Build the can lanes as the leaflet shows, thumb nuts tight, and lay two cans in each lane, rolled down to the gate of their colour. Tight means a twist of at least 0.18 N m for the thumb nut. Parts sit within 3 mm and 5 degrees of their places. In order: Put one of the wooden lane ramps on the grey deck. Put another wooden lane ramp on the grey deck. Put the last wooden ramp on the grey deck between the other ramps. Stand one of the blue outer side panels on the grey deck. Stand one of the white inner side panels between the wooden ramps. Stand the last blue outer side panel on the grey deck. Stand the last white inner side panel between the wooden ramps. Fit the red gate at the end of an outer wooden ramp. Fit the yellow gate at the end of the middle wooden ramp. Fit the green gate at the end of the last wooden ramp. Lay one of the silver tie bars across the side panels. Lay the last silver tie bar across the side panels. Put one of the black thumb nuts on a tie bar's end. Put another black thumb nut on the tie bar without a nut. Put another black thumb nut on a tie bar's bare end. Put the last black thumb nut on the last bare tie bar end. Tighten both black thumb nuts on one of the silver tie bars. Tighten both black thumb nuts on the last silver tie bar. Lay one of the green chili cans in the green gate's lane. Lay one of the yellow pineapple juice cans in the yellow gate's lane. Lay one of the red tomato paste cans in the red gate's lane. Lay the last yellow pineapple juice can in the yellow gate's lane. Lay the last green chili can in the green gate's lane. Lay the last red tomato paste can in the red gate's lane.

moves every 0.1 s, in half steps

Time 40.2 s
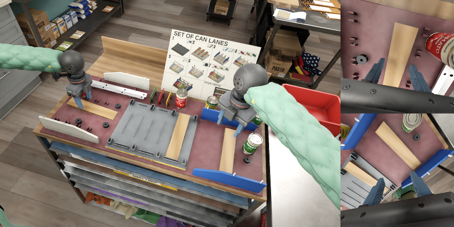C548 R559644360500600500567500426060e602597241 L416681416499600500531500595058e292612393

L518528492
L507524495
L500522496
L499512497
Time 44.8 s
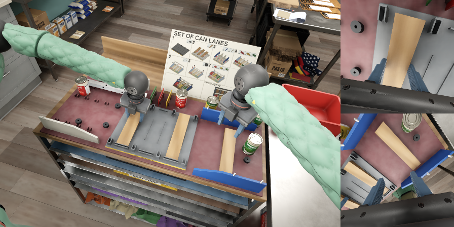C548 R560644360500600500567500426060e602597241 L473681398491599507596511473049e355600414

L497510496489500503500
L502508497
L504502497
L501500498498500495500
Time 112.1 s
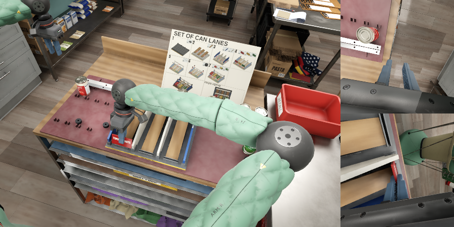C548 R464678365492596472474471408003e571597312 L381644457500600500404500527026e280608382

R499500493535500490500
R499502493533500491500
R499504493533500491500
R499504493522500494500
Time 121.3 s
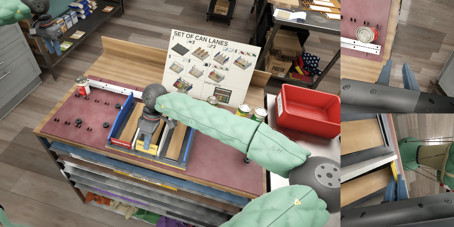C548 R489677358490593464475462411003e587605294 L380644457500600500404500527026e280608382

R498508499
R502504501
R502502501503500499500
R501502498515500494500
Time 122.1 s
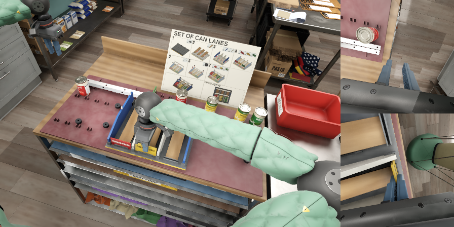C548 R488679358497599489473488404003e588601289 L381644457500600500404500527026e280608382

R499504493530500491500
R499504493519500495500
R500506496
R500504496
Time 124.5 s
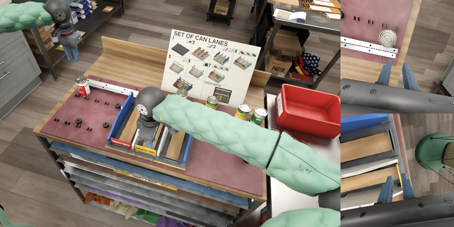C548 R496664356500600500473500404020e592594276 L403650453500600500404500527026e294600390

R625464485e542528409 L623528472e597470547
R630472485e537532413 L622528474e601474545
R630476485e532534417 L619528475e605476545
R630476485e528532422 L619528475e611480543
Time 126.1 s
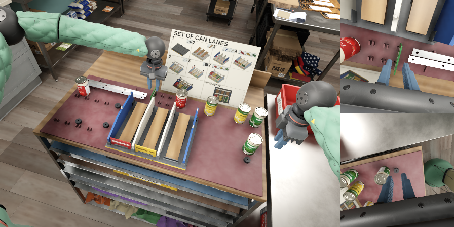C548 R601645348499600500473500404020e607612223 L492672438500600500404500527026e369590410

R522490498e500500512
hold
hold
R498496499
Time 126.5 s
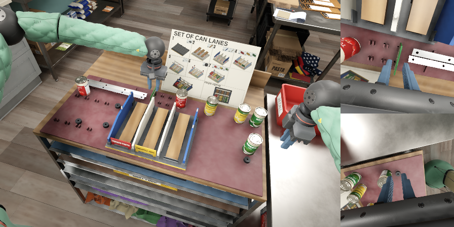C548 R605644347500600500473500404020e607612223 L491672438500600500404500527026e369590410

hold
hold
R493496501 L496498500
R492494502 L493498501
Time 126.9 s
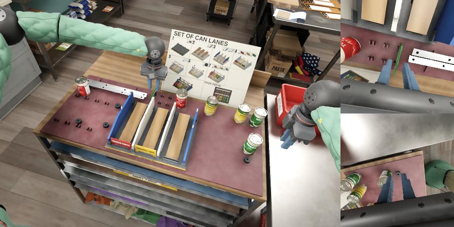C548 R605644347500600500473500404020e607612223 L491672438500600500404500527026e369590410

hold
hold
hold
L497512501
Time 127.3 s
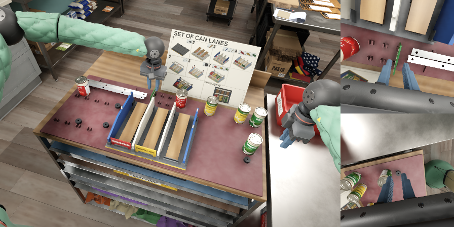C548 R604644348500600500473500404020e607612223 L491673438500600500404500527026e369590410

R496496500 L497528501500498500500
L496536500
L496530500
L497524501
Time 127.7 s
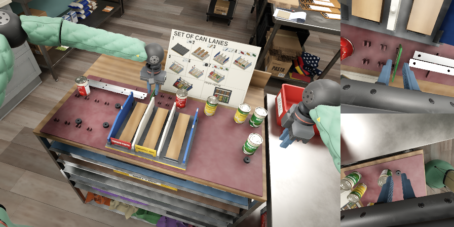C548 R604644348500600500473500404020e607612223 L491680438500600500404500526026e370593412

L498522499
L497514498
hold
hold
L498496499500500500474
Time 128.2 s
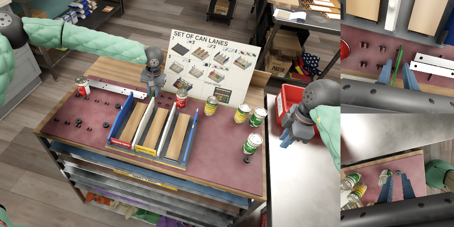C548 R604644348500600500473500404020e607612223 L491683438500600500404500526026e370595412

hold
hold
hold
L496498500
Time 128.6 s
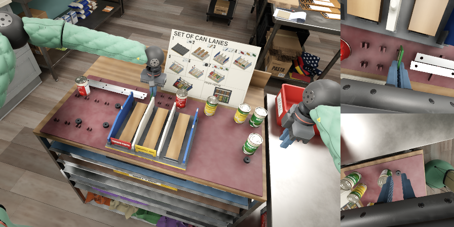C548 R604644348500600500473500404020e607612223 L491683438500600500404500527003e370595412

hold
hold
L496470500
L497438496500502500500
L501402482499510497500
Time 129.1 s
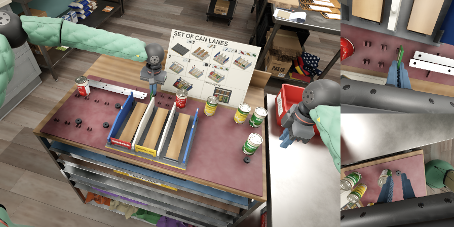C548 R604644348500600500473500404020e607612223 L491677438500600500404500527003e369593412

L506386460497520496500e504466484
L517396429495536493500e507472488
L525424402491550491500
L528460383490560490500
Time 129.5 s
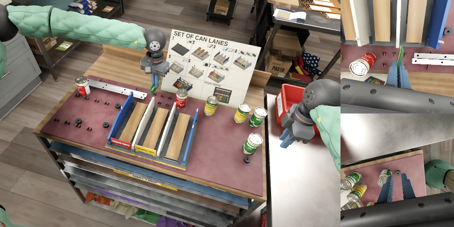C548 R604644348500600500473500404020e607612223 L495657424505600496414506550003e367586409

L531482373487566490500
L533494363483570490500
L530498363482570492500e550534514
R497496498 L527506361481570494500e562536512
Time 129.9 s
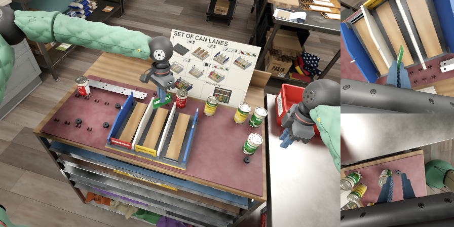C548 R604644348500600500473500404020e607612223 L502655397506598483448517584003e372590411

L527512361481570497500e577540510
L527520364480570498500e588548510
L526524366481568501500
L520526385485560503500
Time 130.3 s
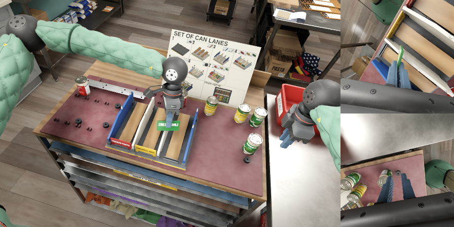C548 R604644348500600500473500404020e607612223 L509659369495595470495530595003e388597412

L515522403487552502500
L510516428490538501500
L504508452492524502500
L499504477495512502500
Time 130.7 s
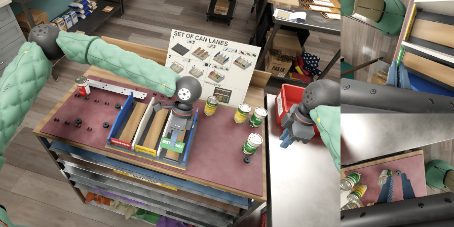C548 R604644348500600500473500404020e607612224 L512663353484593466522537590003e401603412

L498500492
L498496499
hold
hold
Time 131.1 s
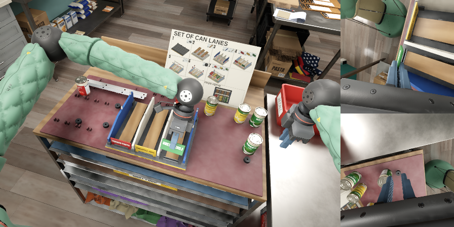C548 R604644348500600500473500404020e607612224 L512663352483592465524538589003e402604412

hold
L497516501
L497534501
L496544500e514524503
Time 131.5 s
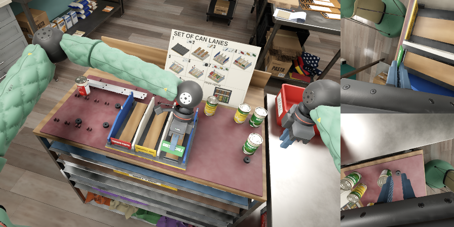C548 R604644348500600500473500404020e607612224 L513667352483592465524538589003e402606412

L498542499
L497532498
L497524498
L501512498
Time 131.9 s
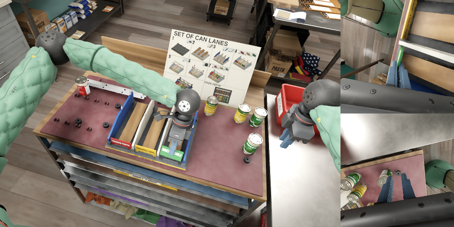C548 R604644348500600500473500404020e607612224 L512674352483592465524538589003e403608413

L504506497501500498500
L501504498499498493500
L496506500498496487500
L493508501497498489500
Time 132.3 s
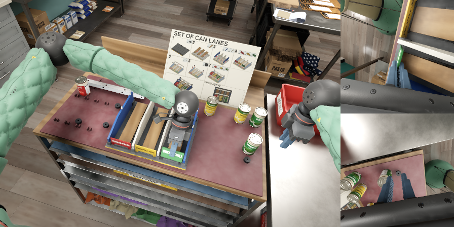C548 R604644348500600500473500404020e607612224 L513676352486593465524537590003e401610414

L496508500
L499504502
L500502504503500499500
L497502501515500497500
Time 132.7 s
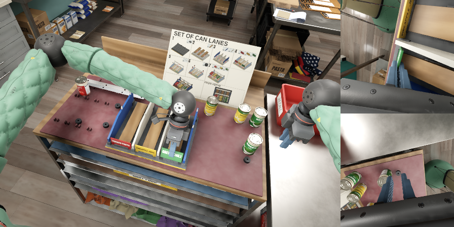C548 R604644348500600500473500404020e607612224 L513678352490593464525537589003e400612414

L497502498528500490500
L496502495534500489500
L496504495535500490500
L496504495534500492500
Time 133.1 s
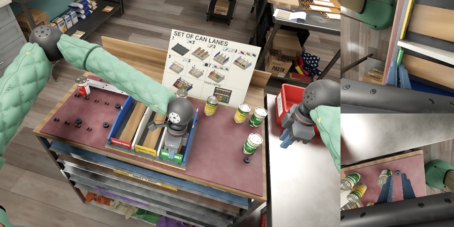C548 R604644348500600500473500404020e607612224 L513679351496599485527516595003e402602411

L496504495533500491500e524450474
L497504498520500493500
L497506498
hold
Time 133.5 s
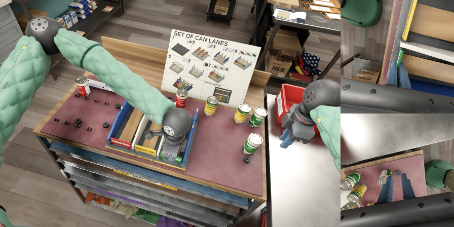C548 R604644348500600500473500404020e607612224 L512680351500600500527500596003e404594408

hold
hold
hold
L497500498500500500517
hold
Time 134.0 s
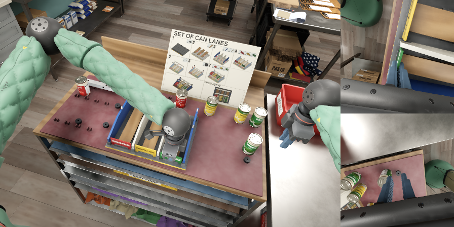C548 R604644348500600500473500404020e607612224 L512680351500600500527500596003e404594408

hold
L498498499
hold
hold
L497496498
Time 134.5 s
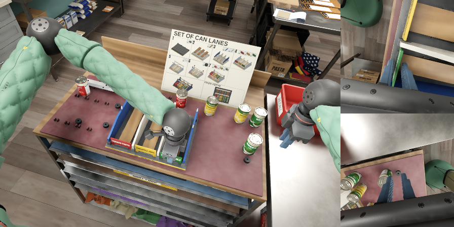C548 R604644348500600500473500404020e607612224 L512680351500600500527500596020e404594408

hold
L497492498
L498472499
L497446501
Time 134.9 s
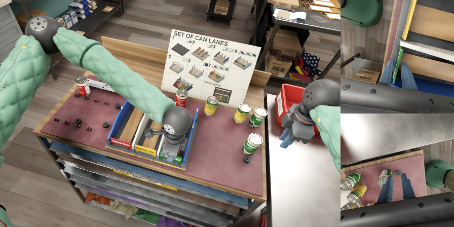C548 R604644348500600500473500404020e607612224 L512677350500600500527500596020e403593407

L491432509
L481430522500500500507e471478498
L459442548
L439456576
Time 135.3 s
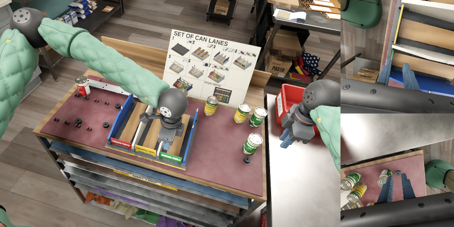C548 R604644348500600500473500404020e607612224 L507664358500600500527500596027e394588407

L428472593
L423480601e403520522
L424486600e406520517
L423486601e407524515
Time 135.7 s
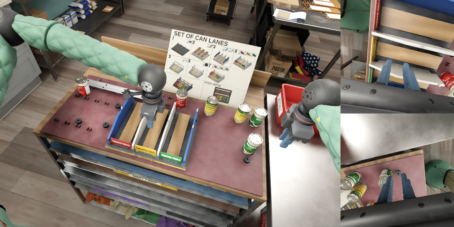C548 R604644348500600500473500404020e607612224 L491660379500600500527500596027e372591411

L424488600e411528512
L420490602e411530508
L420492602e416530504
L423492601e424530501
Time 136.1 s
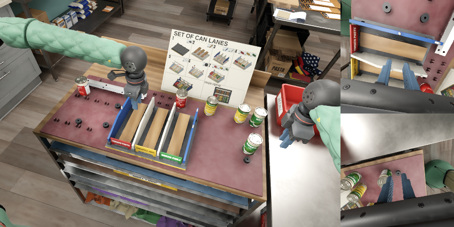C548 R604644348500600500473500404020e607612223 L474659400500600500527500596027e351596412

L422496603e427532500
L423506601e434536500
L426520596e441538499
L427536594e445542499
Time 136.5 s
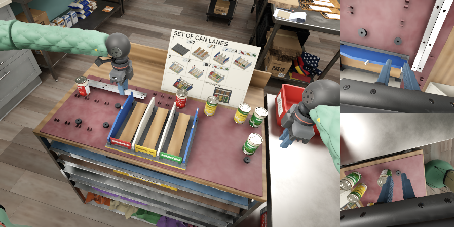C548 R604644348500600500473500404020e607612223 L458662421500600500527500596027e333603410

L431548592e452544501
L434558587e458546502
L438558578e465542501
L445552570e474538502
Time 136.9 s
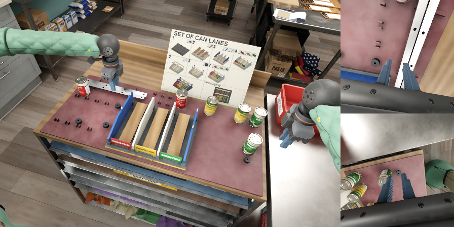C548 R604644348500600500473500404020e607612223 L445674439500600500527500596027e322611409

L459536553e487526502
L472524535
L485508515
L494500503
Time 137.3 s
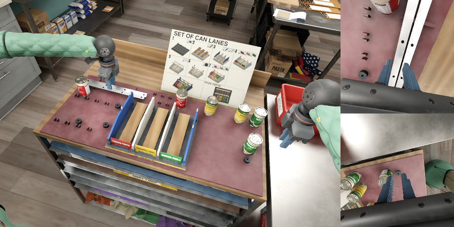C548 R604644348500600500473500404020e607612223 L440679445500600500527500596027e318615409

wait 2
L498498499
hold
L498498499
L501498498
hold
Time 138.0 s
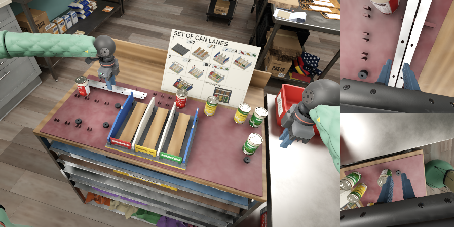C548 R604644348500600500473500404020e607612223 L440679445500600500527500596027e319615409

L498498499
hold
hold
L497510498
L497522498
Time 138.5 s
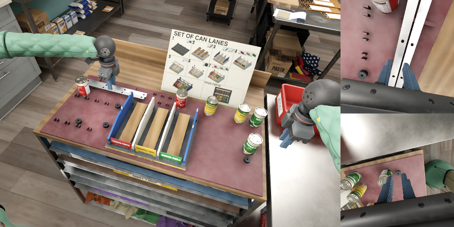C548 R604644348500600500473500404020e607612223 L440680445500600500527500596027e319615409

L498526499
L498520499
L498510499501500498500
hold
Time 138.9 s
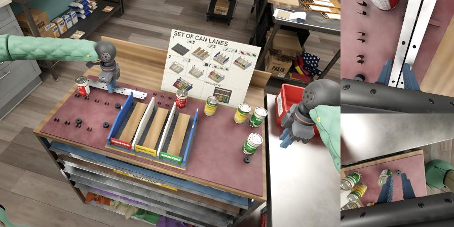C548 R604644348500600500473500404020e607612223 L440684445500600500527500596027e318617409

hold
hold
hold
L498502499
L497504498
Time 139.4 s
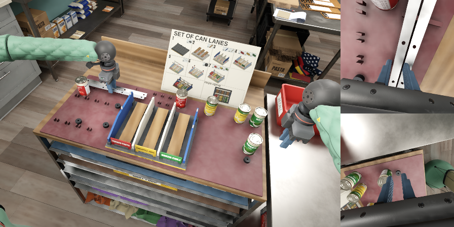C548 R604644348500600500473500404020e607612223 L440685445500600500527500596027e318618409

L497504498
hold
L498498499
hold
L498496499500500500473
hold
L498498499
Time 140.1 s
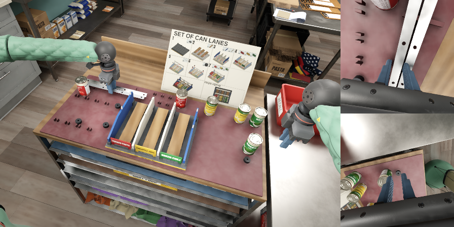C548 R604644348500600500473500404020e607612223 L440685445500600500527500596027e318618409

hold
hold
hold
hold
hold
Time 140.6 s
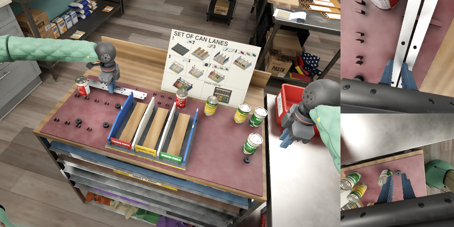C548 R604644348500600500473500404020e607612223 L440685445500600500527500596019e318618409

L499472497
L502442497
L511412492e521468500
L518400487e530458500
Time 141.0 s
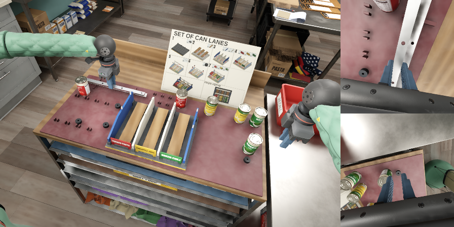C548 R604644348500600500473500404020e607612223 L441675445500600500527500596019e319614409

L526412482e539460503
L532432479
L548460472
L567476462
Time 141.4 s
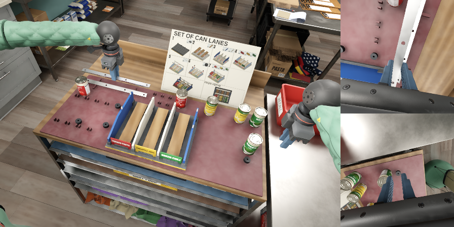C548 R604644348500600500473500404020e607612223 L449661440500600500527500596019e326607409

L587484450e588480519
L602482440e605472517
L606482437e609476515
L607486436e612482512
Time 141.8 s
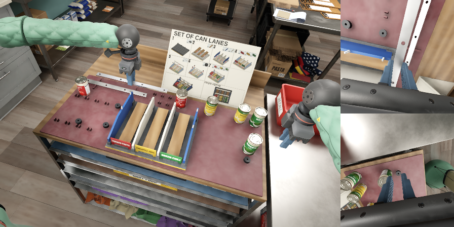C548 R604644348500600500473500404020e607612223 L470658429500600500527500596019e344601412

L608488437e618486510
L606490437e618488506
L597492442e609492501
L585492449e599496498
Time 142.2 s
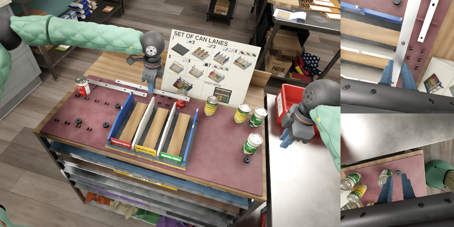C548 R604644348500600500473500404020e607612223 L493656417500600500527500596019e366597413

L564492463e577498497
L539494476
L516494488
hold
